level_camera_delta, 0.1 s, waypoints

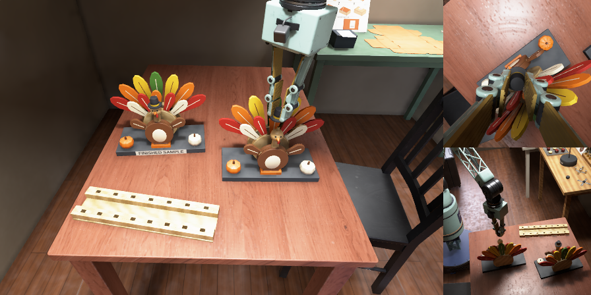R 155 363 574, -2 100 0, -71 -1 70, 24. Base. Camera 616, 1 65 76, 100 -2 0

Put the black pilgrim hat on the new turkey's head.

R508509507500500498488 B500500500
